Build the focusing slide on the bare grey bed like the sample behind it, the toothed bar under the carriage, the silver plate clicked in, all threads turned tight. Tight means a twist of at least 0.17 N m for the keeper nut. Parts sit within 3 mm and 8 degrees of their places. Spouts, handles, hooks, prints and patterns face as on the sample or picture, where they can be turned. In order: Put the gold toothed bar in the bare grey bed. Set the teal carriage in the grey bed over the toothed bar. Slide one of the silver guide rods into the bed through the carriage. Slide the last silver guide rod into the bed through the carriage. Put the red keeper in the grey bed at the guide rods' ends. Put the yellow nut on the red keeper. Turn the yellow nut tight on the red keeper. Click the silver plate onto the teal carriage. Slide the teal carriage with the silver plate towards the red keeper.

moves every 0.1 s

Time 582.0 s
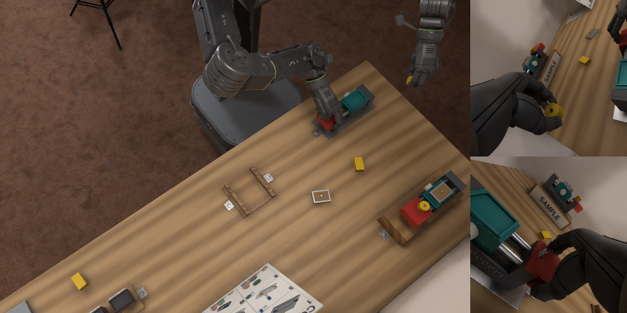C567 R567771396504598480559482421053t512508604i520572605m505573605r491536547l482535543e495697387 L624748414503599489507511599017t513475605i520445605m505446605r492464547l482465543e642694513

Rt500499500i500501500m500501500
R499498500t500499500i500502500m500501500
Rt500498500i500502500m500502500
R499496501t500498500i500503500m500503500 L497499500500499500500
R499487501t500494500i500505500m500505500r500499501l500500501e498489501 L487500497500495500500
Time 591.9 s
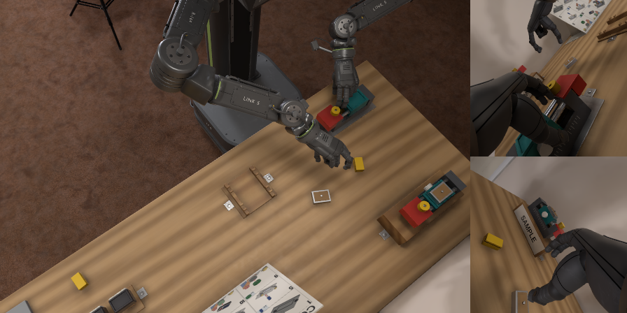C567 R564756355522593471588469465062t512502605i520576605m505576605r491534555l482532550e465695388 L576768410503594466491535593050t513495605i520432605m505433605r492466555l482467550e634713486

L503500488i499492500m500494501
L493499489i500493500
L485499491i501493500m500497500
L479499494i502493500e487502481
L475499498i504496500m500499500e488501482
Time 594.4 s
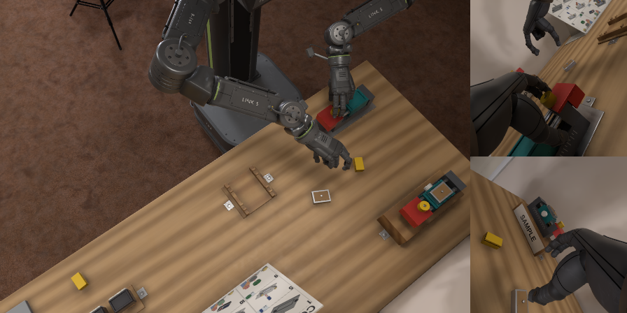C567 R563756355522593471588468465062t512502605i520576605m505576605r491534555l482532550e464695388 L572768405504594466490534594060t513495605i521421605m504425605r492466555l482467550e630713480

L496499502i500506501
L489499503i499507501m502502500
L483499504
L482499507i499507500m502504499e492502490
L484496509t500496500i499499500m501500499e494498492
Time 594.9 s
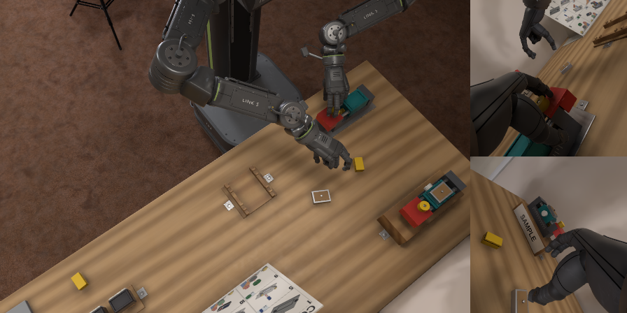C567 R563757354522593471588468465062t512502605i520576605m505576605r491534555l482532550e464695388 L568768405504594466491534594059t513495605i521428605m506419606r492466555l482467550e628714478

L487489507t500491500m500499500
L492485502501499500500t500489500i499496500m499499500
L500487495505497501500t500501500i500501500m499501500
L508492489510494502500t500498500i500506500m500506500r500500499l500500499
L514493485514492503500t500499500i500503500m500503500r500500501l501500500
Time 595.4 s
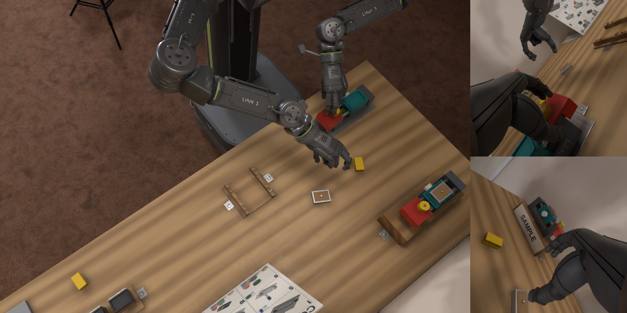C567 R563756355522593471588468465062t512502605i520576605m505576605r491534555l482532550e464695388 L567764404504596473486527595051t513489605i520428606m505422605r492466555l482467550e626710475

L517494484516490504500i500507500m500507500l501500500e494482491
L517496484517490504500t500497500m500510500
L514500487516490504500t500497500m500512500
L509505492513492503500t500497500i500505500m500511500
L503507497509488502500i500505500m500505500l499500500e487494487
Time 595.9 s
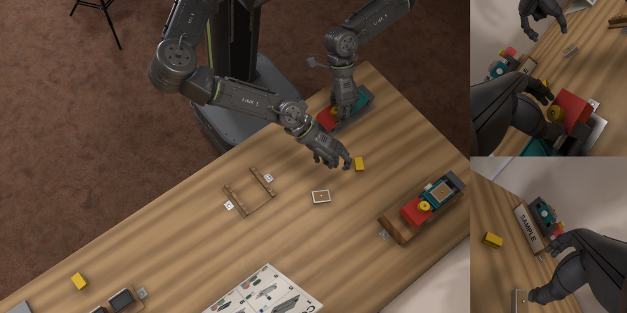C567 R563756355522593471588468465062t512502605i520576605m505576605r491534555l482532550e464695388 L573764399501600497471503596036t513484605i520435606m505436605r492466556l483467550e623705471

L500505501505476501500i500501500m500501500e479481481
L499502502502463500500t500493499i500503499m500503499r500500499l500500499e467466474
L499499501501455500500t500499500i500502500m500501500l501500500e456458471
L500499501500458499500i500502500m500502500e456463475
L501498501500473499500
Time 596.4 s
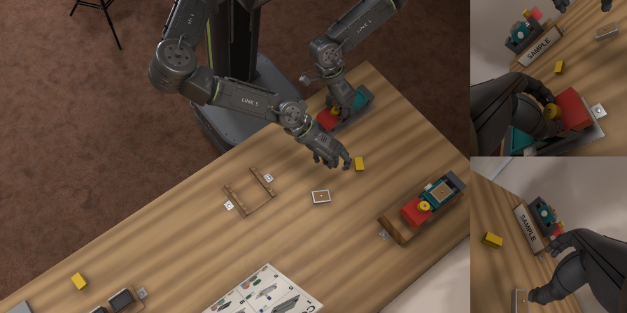C567 R563756355522593471588468465062t512502605i520576605m505576605r491534555l482532550e464695388 L572766399500600501426499567031t513482605i520439605m505438605r492466555l483467550e609692461

hold
Lr500500501
hold
hold
L499500501499500500500t500495500i500505500m500505500e497496499
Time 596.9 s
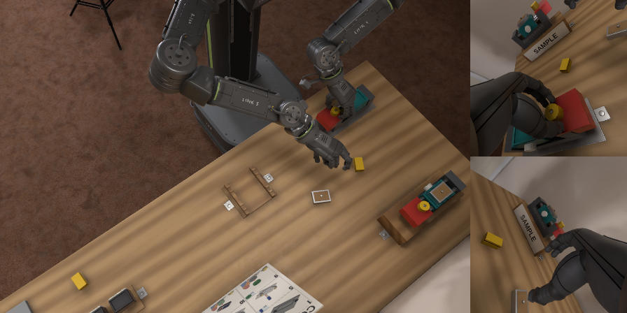C567 R563756355522593471588468465062t512502605i520576605m505576605r491534555l482532550e464695388 L573765399500600501422500563031t513482605i520439605m505439605r492466556l483467550e606690460

Lt500494500e494493498
Li500505500m500505500
Lt500495500i500506500m500505500
Lt500500499i500505500m500505500
L500499502500503500500i500506500m500501500
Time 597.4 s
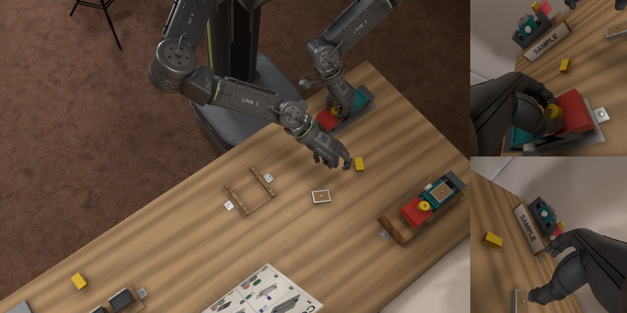C567 R563756355522593471588468465062t512502605i520576605m505576605r491534555l482532550e464695388 L573766398500600500422500563020t513478605i520446606m505445606r492466556l483467550e605688460

L500499501500522500500t501490497i499504498m500504498r500500499l500500499
L500500502500543500500t502480494i498507497m500507496r500500497l500500498
L500499502500559500500t502474491i498510496m499511495e543510529
L501499502499561500500l500500498
L501498501499544500500t500477492r499500498l500500498
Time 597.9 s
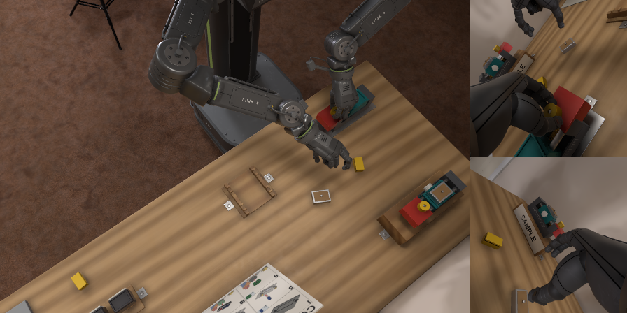C567 R563756355522593471588468465062t512502605i520576605m505576605r491534555l482532550e464695388 L572766399501600501479500598016t515475604i520446605m504446605r492466553l483467548e616690468

Li498511496r499500498
L501499501499507500500r500500498l501500498
hold
Lt498477491r500500498l500499498
hold
L502499501t497478491i499512496m501510496r500500498l500500498
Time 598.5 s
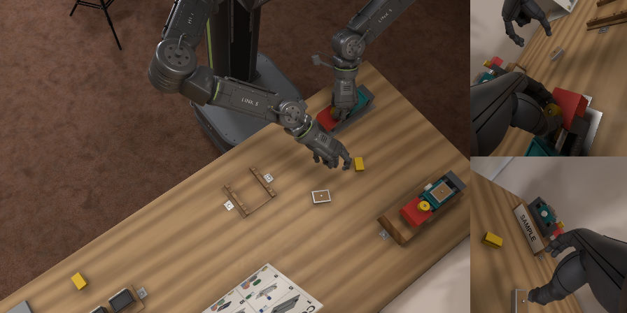C567 R563756355522593471588468465062t512502605i520576605m505576605r491534555l482532550e464695388 L572766399501600500491500600016t515475604i519446605m504446605r492466550l482466545e620690470

L502499501500503500500
L502499501500522500500t496478491r500499498l500499499
L502500501501543500500e507491510
L502499501500552500500
L502498499499550501500
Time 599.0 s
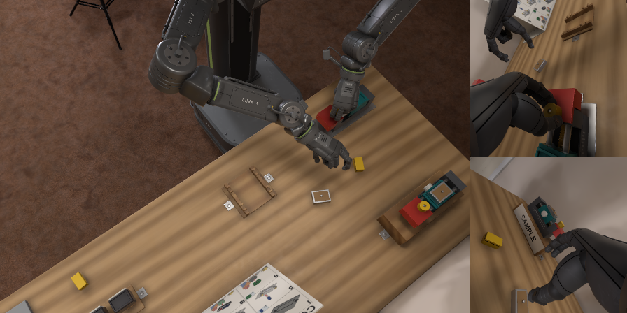C567 R563756355522593471588468465062t512502605i520576605m505576605r491534555l482532550e464695388 L572766399501600501530498595016t515474604i520446605m505445605r492465548l482466543e622688473

L501498499498543501500e514535506
L501498499498529501500
L501498500499516501500t493478491i499512496r500499499l500499499
hold
Lt490478491
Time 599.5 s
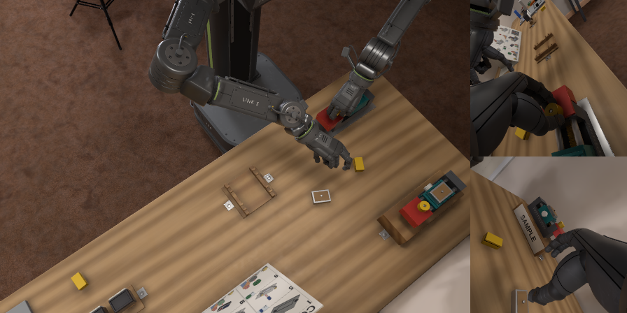C567 R563756355522593471588468465062t512502605i520576605m505576605r491534555l482532550e464695388 L573766399501600500565500576016t518475604i520446605m505447605r492465547l482465543e626697475

hold
L501498500500503500500
L501499500500521500500t489478491m500508496
L501499500500542500500
L501499500500558501500
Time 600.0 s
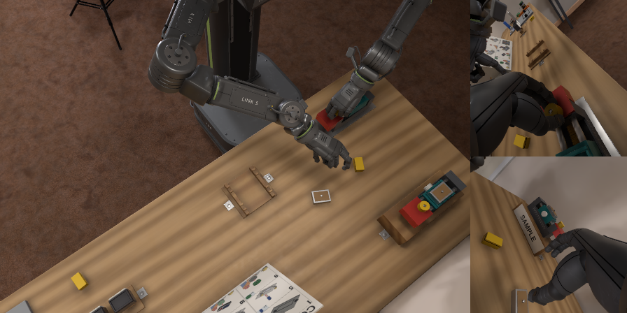C567 R563756355522593471588468465062t512502605i520576605m505576605r491534555l482532550e464695388 L573766399502600500579498561016t518475604i521446605m505446605r492464547l482465542e626704474

L500498499500562501500
L499498499499547502500
L498498501t491479492m500510496
L498498503500509501500
Lt505486496i497516495m500507498
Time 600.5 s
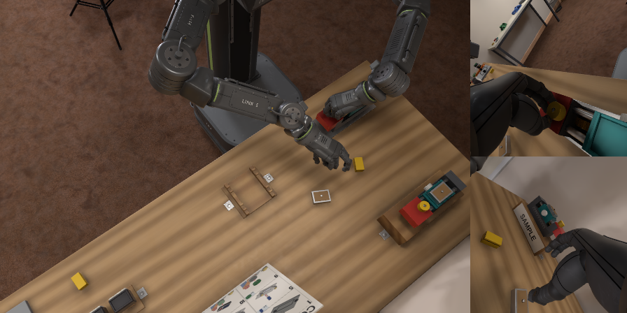C567 R563757354522593471588468465062t512502605i520576605m505576605r491534555l482532550e464695388 L572766397500600499600500507000t502462599i520447605m505451603r492464547l482465542e618714467

Lt512489497i498513496m499507498
Li498513496
Re499509499 Lt513488496i498513496m500507497
Re494520499 Lt512487495i497514495
Re492530499 Li497515495m500508497
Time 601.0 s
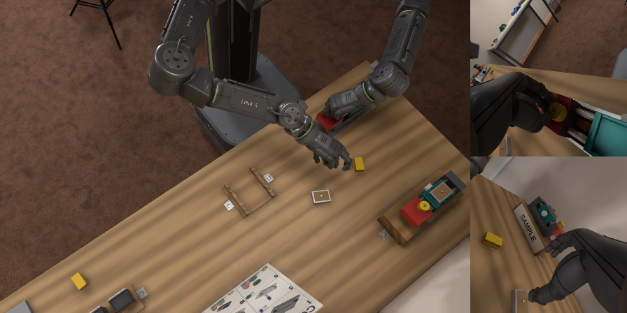C567 R563756354522593471588468465062t512502605i520576605m505576605r491534555l482532550e463697388 L572766397500600499600500506000t502461600i520447606m505453604r492464547l482465542e618714467

Re492534499 Lt512487495
Re493534501 Le499500499
Re494533502
R501499502e498533502 Lt512486495i498516495m500509496
Re499533503
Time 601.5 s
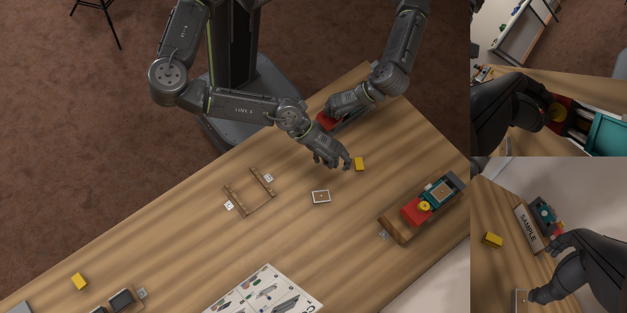C567 R563757354522593471588469465062t512502605i520576605m505576605r491534555l482532550e460711389 L572766397500600499600500506000t502461600i520448606m505453604r492464547l482465542e618714467

Re498535505
Re499534506 Lt512486494i496516494m499509495
R499501498500497502500 Lt511492497i497511496m499504497r500500501l500500501
R498504493501494504500e506509500 L502499506t510509503i499499499m499493500r500502503l501502504
R498508486502490507500 Lt508522504i500489499m500483501r500501505l501503505
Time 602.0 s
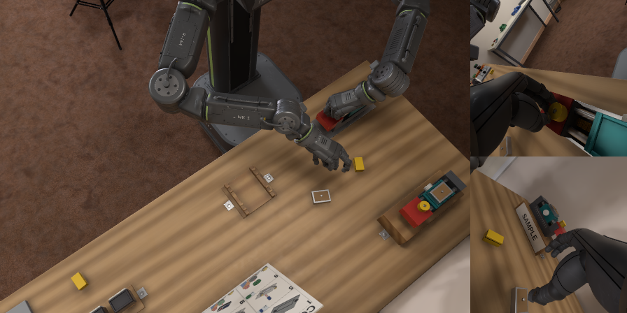C567 R563757353520594472590471468062t512502605i520576605m505576605r491534555l482532550e460722390 L572765397500600499600500506000t502463601i521447606m505452604r492465548l482465544e618713467

R497511482503487509500 L502498505t508525504i501487499m500481501l500501504
R497512478503485510500 L502498505t510528504i499487499m500485501r500500502l500501502
R497513477504483510500 L501497504500500500500t513522501i499494500m500494500r500500502l500500501
R496515477504483510500 L500489501t505506500m500499500l500500501
R496516478505483509500 L499479500t501498500l500500501e500486500
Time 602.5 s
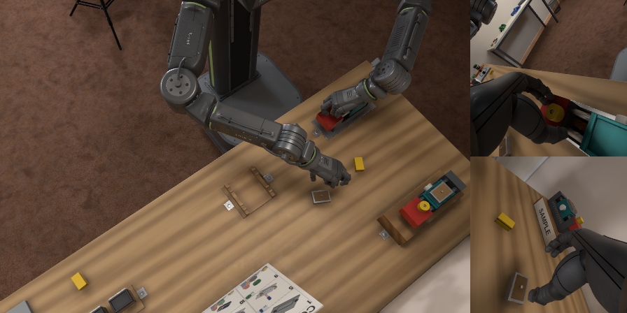C567 R561764344512598482598486488062t512502605i520576605m505576605r491534555l482532550e467721388 L573764399500600500600500506046t515492604i520434605m506434605r492466553l482467548e619713467

R497517480505483509500 L499476501494500499500t498495500r500500502l500500501e506485504
R498518484505483508500 L500481504487500499500i500501500l500500501
R499519490504486507500 L501487505481500499500t499498500l500500501
R499519495503490505500 L501489506478500500500r500500501
R499514499 L500490505479500500500l501500501
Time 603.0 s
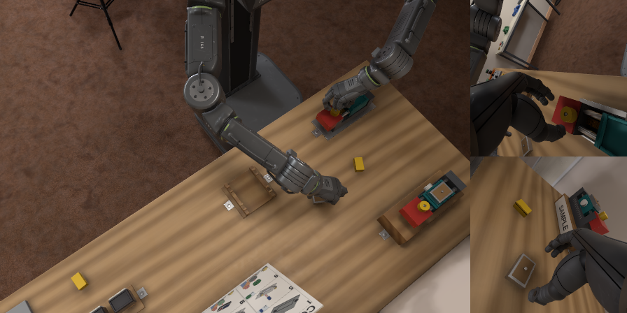C567 R560772337504600492599497510062t512502605i520576605m505576605r491534555l482532550e482724387 L573756398501598480600500506041t513487604i520434606m506434605r492466555l482467549e625708473

L499492504483500500500
L499495503489500499500
R500499501
hold
hold
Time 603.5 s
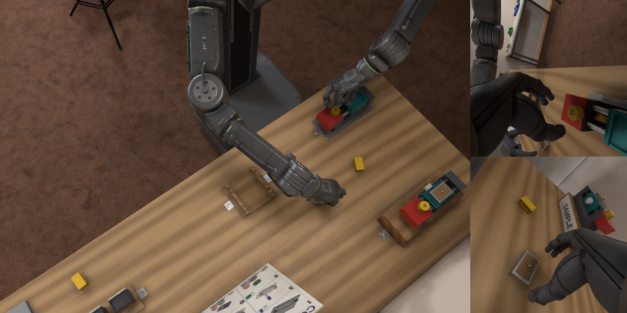C567 R559774337503600492599498511062t512502605i520576605m505576605r491534555l482532550e483725387 L572754399502593465600500506040t513487604i520435606m506434605r492466555l483467550e629709478

hold
R502505507
R504512512499499500500
R504518513
R503520508t501502500i500498500m500497500
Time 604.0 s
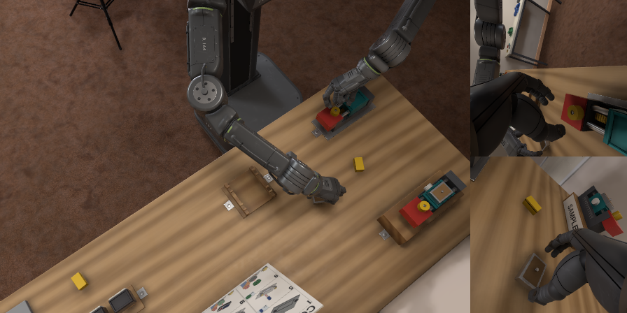C567 R561779340503600491599498512062t512502605i520576605m505576605r491534555l482532550e482726388 L573754399502594465600500506040t513487604i520435606m506434605r492466555l483467550e629709478

R501517504t501505500i500495500m500495500
R501513502m500495500
R500507502t500505500i500495500m500495500
Rt500504500i500495500m500495500
Rt500504500i500495500m500495500
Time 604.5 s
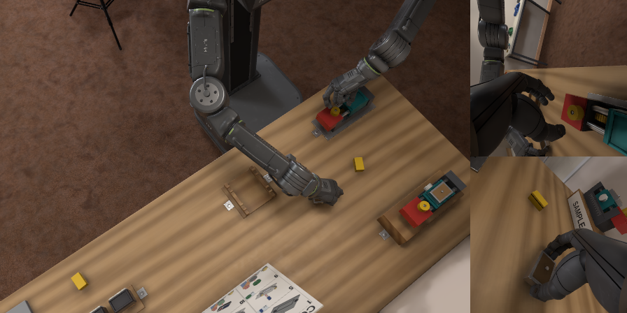C567 R561783340503600491599498512049t513508605i520569605m505569605r491534555l482532550e483729389 L573754399502594465600500506040t513487604i520435606m506434605r492466555l483467550e629709478

Rt500504500i500495500m500495500
Rt500502500i500499500m500499500
Rt500508499i499497499m500497499r500500499l500501499 L501498503
Rt501515499i499495500m500495499r500500498l500500498 L508491512
R500496502t501516498i499493499m500493498l501500498e503501500 L517482523501500499500e513488520
R501484503500499500500t501516498i499491499m500492498r500500498l501500498e500492498 L527473535502500498500e519482531
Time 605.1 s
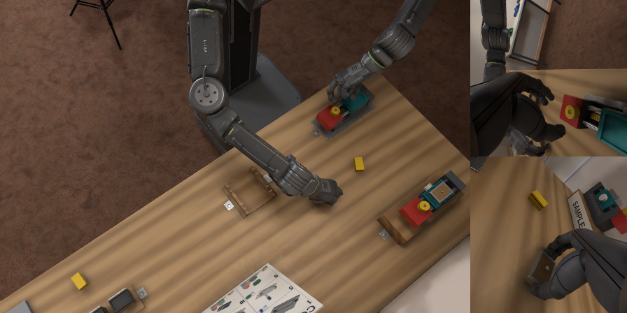C567 R561783340503600491599498512046t513510604i520568605m506568605r492534553l482532548e483729389 L576751403503594465600499506040t513487604i520435606m506434605r492466555l483467550e631707482

R502470506499497500500m500491498r500500498l501501498e497485496 L533467542503500497500e520479538
R504454512498495499500r500500498 L535464546504499497500e520480543
R506445519498493499500i500492499r500500498l500500498 L535463547504499497500e517483543
R508441526497491498500 L535463547504500497500e514483544
R510443532496491497500t500516498r500500498l500500498 L535464546504500497500
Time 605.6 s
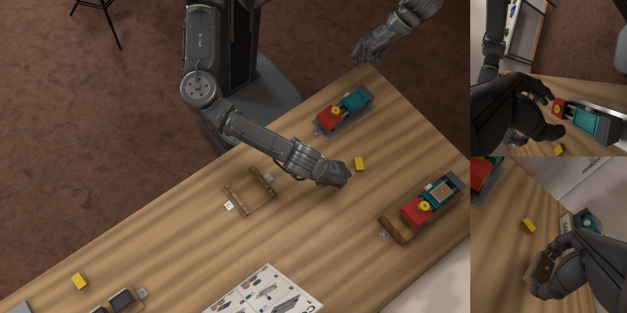C567 R563762346505599488598497522045t513509604i520567605m506567605r492534551l482533545e479721387 L592735422507595469600495507040t513487604i520435606m506434605r492466555l483467550e640699500

R514450541495490496500 L531468540503500497500
R517459548496490496500 L524475533503500498500
R520470554497490496500m499492499r500501498l500501499 L515485520502500498500
R521480558499490497500 L507493510
R523488561501490499500e510496499
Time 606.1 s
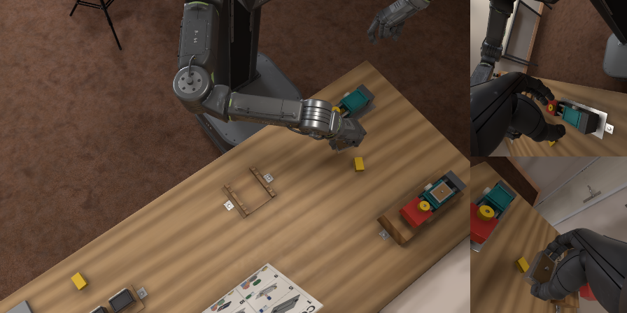C567 R572748368513598484593494536045t512509604i520567605m505567605r492535548l482534544e475716386 L600727433510595472599492507040t513487604i520435606m506434605r492466555l483467550e643695512

R523494562503490501500e516497499
R524498563504491503500e523498499 L499499501
R524502563504491504500e529501500
R524505563504491505500t502516498r500501499l500501499e534501501
R523510561504490506500e537503503
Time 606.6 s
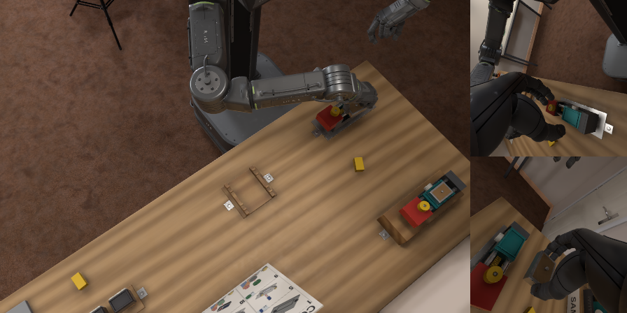C567 R583748395509599491587497548045t513509604i520567605m505567605r492535547l482535543e485715386 L600727433510596472599491507040t513487604i520435606m506434605r492466555l483467550e643695512

R521519556503490505500e534506504
R518529548503491504500e531513506
R512534532502493503500
R505532516
R501522506500498500500
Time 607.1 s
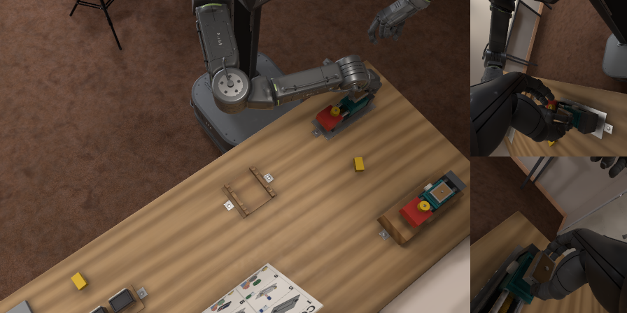C567 R589761411504600494582500558045t513509604i520567605m505567605r492536547l482535543e496720388 L600727433510596472599491507040t513487604i520435606m506434605r492466555l483467550e643695512

R499510502
hold
hold
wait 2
R498499500t500517498
R498499499 L498500500
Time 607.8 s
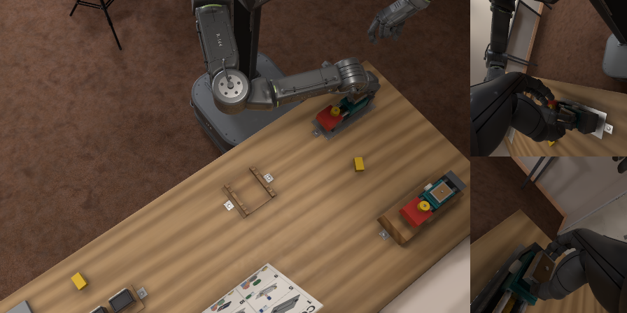C567 R589762411504600494582500558045t513509604i520567605m505567605r492536547l482535543e496722388 L600727433510596472599491507040t513487604i520435606m506434605r492466555l483467550e643695512

hold
hold
hold
R498500500
R498501500
R498504500
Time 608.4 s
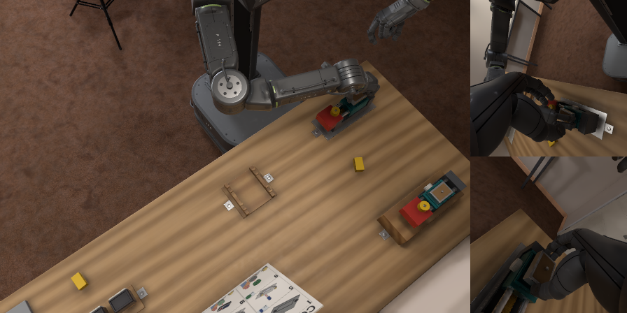C567 R589763411505600494582500558045t512509604i520567605m505567605r492536547l482535543e496722388 L600727433510596472599491507040t513487604i520435606m506434605r492466555l483467550e643695512

R498506500
R499507500
R499507501
hold
hold
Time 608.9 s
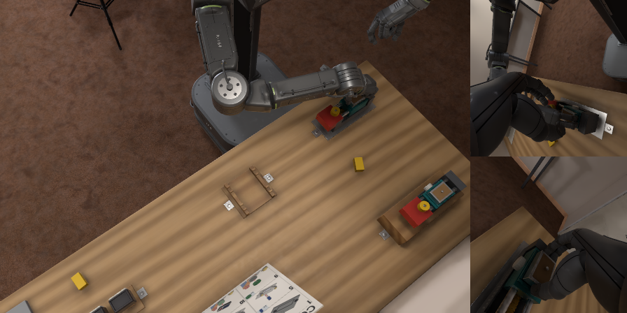C567 R589766411504600494582500558045t512509604i520567605m505567605r492536547l482535543e496723388 L600727433510596472599491507040t513487604i520435606m506434605r492466555l483467550e643695512

hold
R499499500t501512499i499494500m500494499
R499498500t500504500i500498500m500498500
Rt500499500i500501500m500501500
R499496501t500499500i500501500m500501500
R499492501t500498500i500502500m500502500
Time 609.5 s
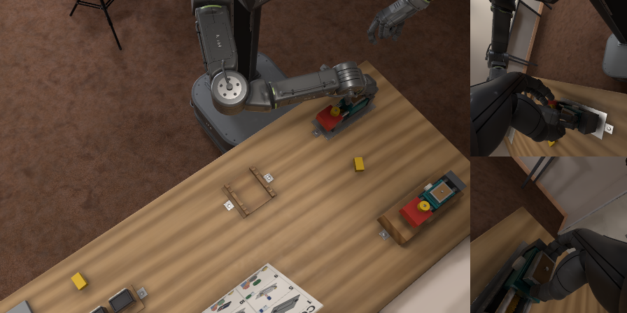C567 R589765411504600494582500558049t512507605i520569605m505569606r492536547l482535543e496723388 L600727433510596472599491507040t513487604i520435606m506434605r492466555l483467550e643695512

R499488501t500498500i500502500m500502500
R499489501t500496500i500505500m500505500r500499501l500499501
Rt500498500i500504500r500498503
Rr500499505l500498504
Rr500499504
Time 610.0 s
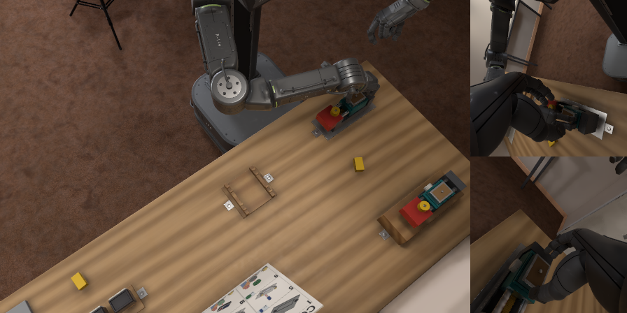C567 R589762411505600494582500558056t512505605i520573605m505574606r492534551l482533545e496722388 L600727433510596472599491507040t513487604i520435606m506434605r492466555l483467550e643695512

Rl501498504
R499500500t500503500i500497500m500497500r500500504l501500504
R498500500500500499500t500508500i500492500m500491500
R498500499500500498500t500512500i500488500m500488500
R498500500t500507500i500493500m500493500l500500501
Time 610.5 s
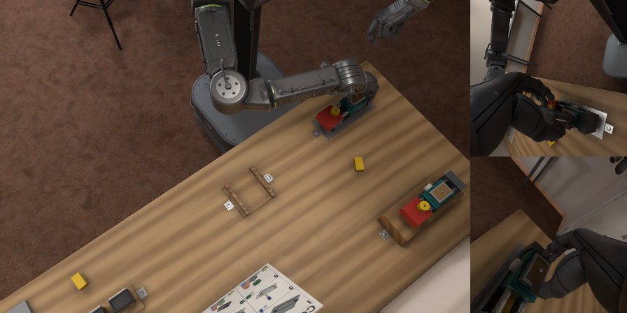C567 R588762410506600494582499558039t512513605i520564606m505564606r492534555l482533550e495722388 L600727433510596472599491507040t513487604i520435606m506434605r492466555l483467550e643695512

R498501500t501505500i499498500m500498499
Rt501500500i500498500m500497500
R499502500t500503500i500497500m500497500
R499503500t500504499m500497499
R499505501t500502500m500499500
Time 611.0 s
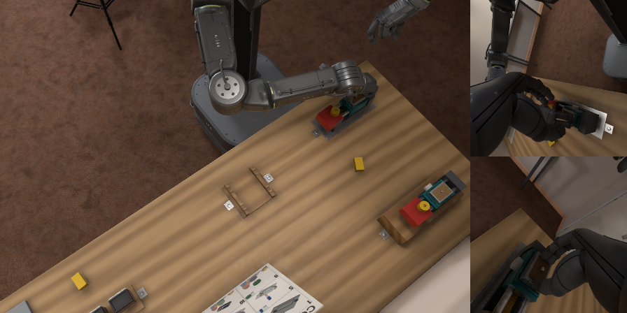C567 R588763410506600494582498558031t513517604i520561605m505560605r492534555l482533550e495723388 L600727433510596472599491507040t513487604i520435606m506434605r492466555l483467550e643695512

R499506501t500503499i500498499m500498499
R499509501t500501500i500499500m500500501
R499511500t501507499i500496499m500498499r500500499l500500499
R499513500t501508499m500498499r500500498l500500498
Rt501509499
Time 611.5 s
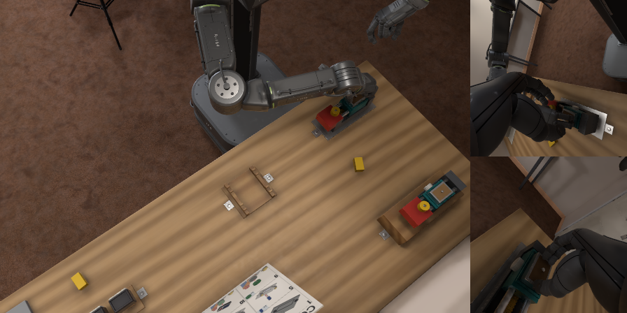C567 R588764411507600495582497558032t512515604i520560604m505559604r492534554l482533549e495724388 L600727433510595472599491507040t513487604i520435606m506434605r492466555l483467550e643695512

Rt501511498i500496500m500497499r500500498l501500498
R499508499t502512498i500495500r500500498l501500498
R499503500499500501500t502514498m500498500r500500498
R499499500i499493500m500498500r500500498l500500498
R499496500t501515497
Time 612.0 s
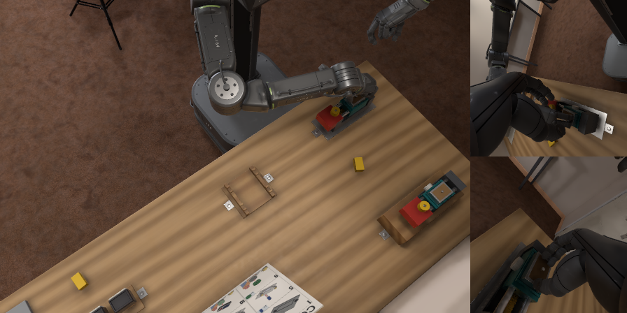C567 R588763410507600495582497557028t512518604i520561605m505555604r492534551l482533546e494724388 L600728433510596472599491507040t513487604i520435606m506434605r492466555l483467550e642695512

R499495501t501508499i499498500m500503501l500501500
R499495501t501495500i500506500m500512502r500500502l500500502
R499497501t500482501i500515500m500517501r500500504l500500503
Rt500481501m500515500l500499502
R499501500
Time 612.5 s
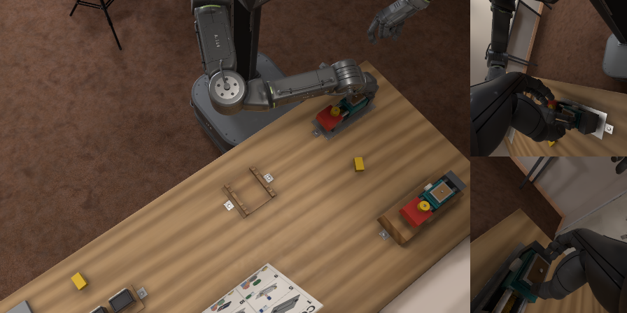C567 R588762410507600494582498558052t513508605i520572605m505572605r492534554l482533548e494723388 L600727433510595472599491507040t513487604i520435606m506434605r492466555l483467550e643695512

R499503501t500495500i500503500m500503500r500500501l500500502
R499505501
R500506502
R500507501
R499507501t500504500i500497500m500497500
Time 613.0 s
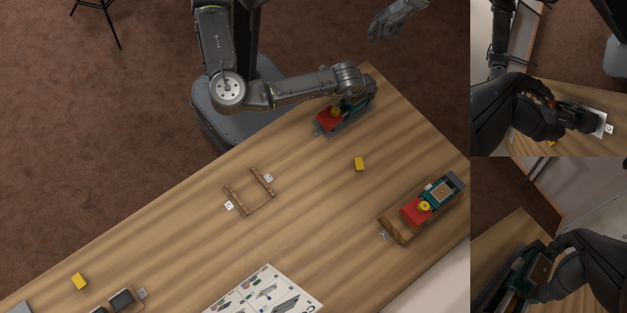C567 R589765410507600494582498558056t513505605i520574605m505573605r492534555l482533550e495724388 L600727433510596472599491507040t513487604i520435606m506434605r492466555l483467550e643695512

R499505501t500506500i500495500m500495500
R499503501e502499500
Rt499500500i500495500m500495500
R499500500t500499500i500495500m500495500
R496500498i500495500m500500501
